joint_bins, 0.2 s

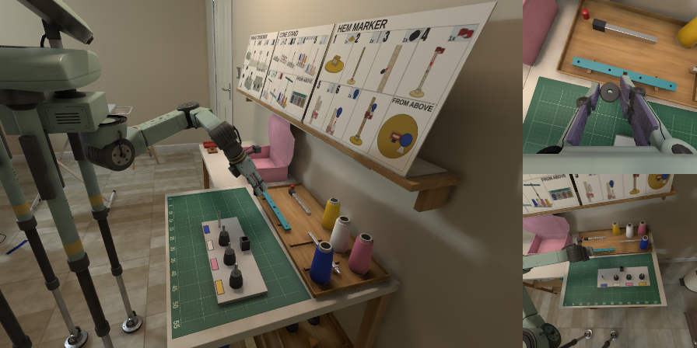R joints -46 99 82 128 110 92 -97, 701 -103 101, 52 9 -85, 24 -97 4, 33. Torso joints 619. Base. Camera 442 -892 549, 29 85 -43, 95 -31 4

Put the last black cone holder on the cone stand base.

146 138 126 143 117 145 86 1 128 128 128 128
